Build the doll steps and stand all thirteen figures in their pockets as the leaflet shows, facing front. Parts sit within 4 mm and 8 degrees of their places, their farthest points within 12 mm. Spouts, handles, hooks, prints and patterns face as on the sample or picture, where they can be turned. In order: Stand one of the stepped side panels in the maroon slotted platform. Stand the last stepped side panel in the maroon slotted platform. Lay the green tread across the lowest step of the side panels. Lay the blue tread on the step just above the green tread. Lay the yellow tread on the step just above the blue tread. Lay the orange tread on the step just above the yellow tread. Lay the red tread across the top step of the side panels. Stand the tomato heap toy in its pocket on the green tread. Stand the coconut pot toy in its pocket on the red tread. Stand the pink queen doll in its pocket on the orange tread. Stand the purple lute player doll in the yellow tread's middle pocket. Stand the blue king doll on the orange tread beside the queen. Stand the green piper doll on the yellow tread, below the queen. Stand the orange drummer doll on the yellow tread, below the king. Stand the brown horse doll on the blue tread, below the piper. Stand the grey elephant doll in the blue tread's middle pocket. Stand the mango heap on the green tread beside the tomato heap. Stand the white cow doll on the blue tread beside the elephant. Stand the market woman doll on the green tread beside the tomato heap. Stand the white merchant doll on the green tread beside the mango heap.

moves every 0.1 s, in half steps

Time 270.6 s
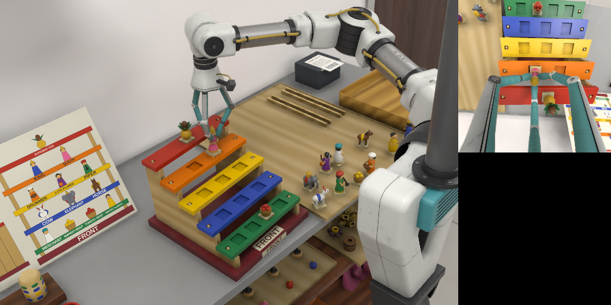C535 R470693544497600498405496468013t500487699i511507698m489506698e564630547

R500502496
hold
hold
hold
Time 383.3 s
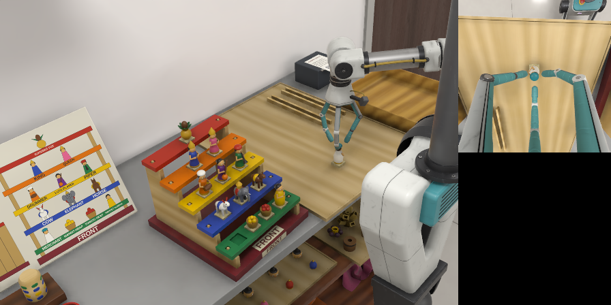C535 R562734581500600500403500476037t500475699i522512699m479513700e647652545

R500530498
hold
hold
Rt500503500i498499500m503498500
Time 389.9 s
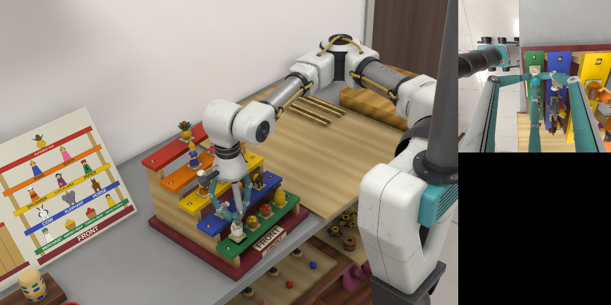C535 R484721489500600501473499596015t500487699i513508699m489507700e555645545

R502510496
R500510496
R500510496
R500510496
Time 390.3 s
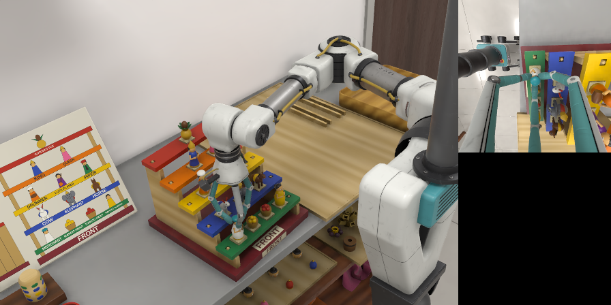C535 R484724489501600502473499596015t500487699i513508699m489507700e555646545

R500508496
hold
hold
R500500498
hold
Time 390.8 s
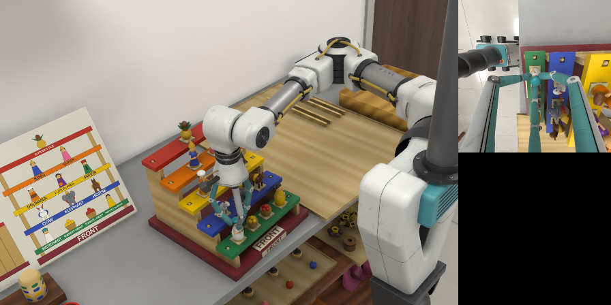C535 R484725489501600502473499596015t500487699i513508699m489507700e554647545

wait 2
Rt500502499i495498498m506498498
Rt500501500i498499500m502499500
Rt500499500i501500500m499500500
Rt500499500i501501500m499501500
Rt500498500i502501500m498501500
Rt500497500i502501500m498501500
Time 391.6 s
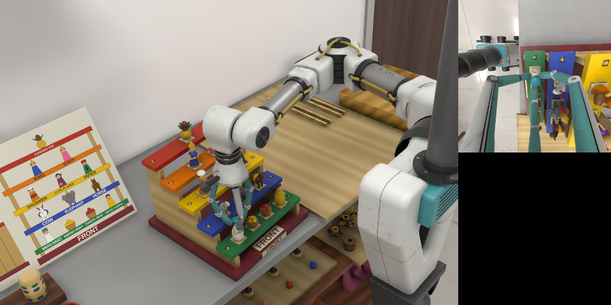C535 R484725489501600502473499596019t500485699i515509700m486508700e555647545

Rt500494500i505503500m495503500
Rt500493500i505503500m493504500
Rm495503499
hold
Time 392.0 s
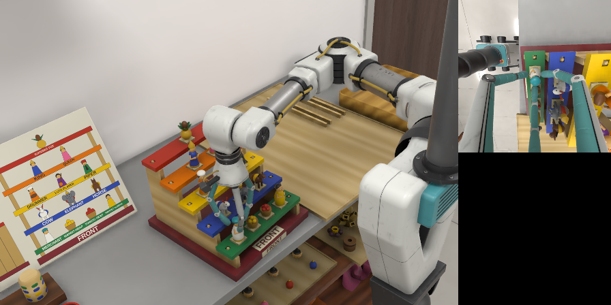C535 R484725489501600502473499596033t500477699i520512700m480512699e555647545

R500496496t500499500
R500482496
R500462496
R500430498498500502500
R500406498e510446502
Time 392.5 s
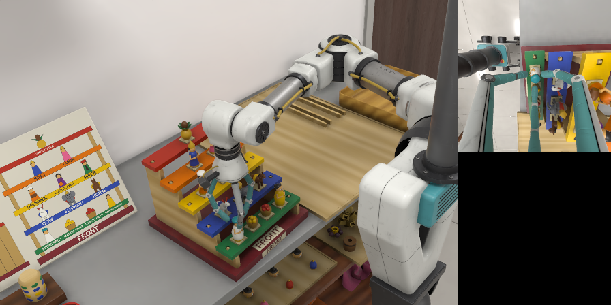C535 R484721489501600502473499596034t500477699i520512700m480512699e555645545

R502390498
R502388496498500500500
R500406496
R500432496498500500500
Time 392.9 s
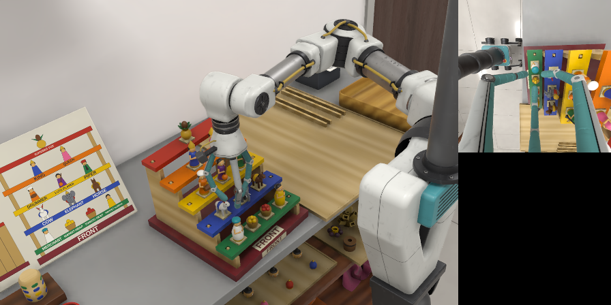C535 R484703489500600500473500596034t500477699i520512700m480512699e556635545

R500458498
R500476498
hold
hold
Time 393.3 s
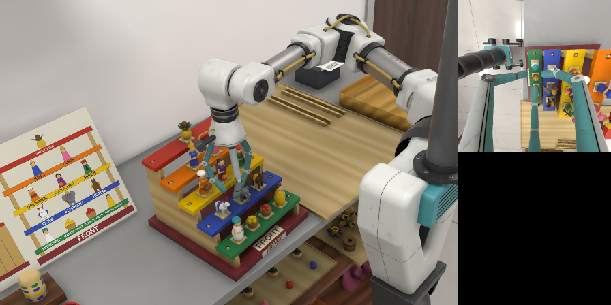C535 R484698489500600500473500596034t500477699i520512700m480512699e557632544

hold
hold
hold
hold
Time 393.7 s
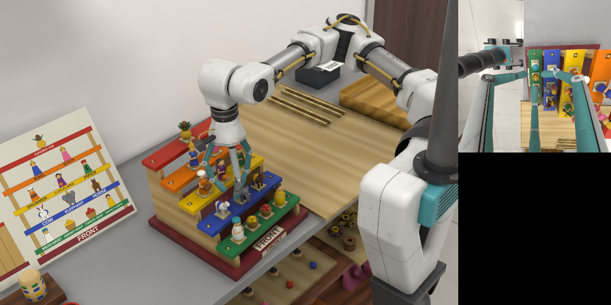C535 R484698489500600500473500596034t500477699i520512700m480512699e557632544

hold
hold
hold
hold
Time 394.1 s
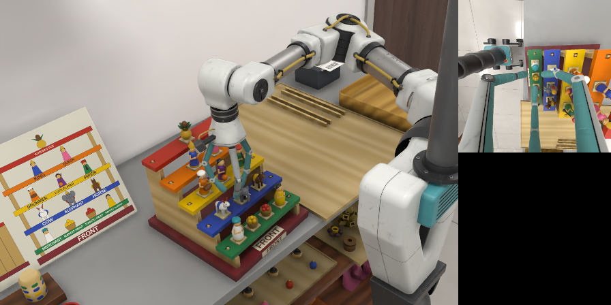C535 R484698489500600500473500596034t500477699i520512700m480512699e557632544

done
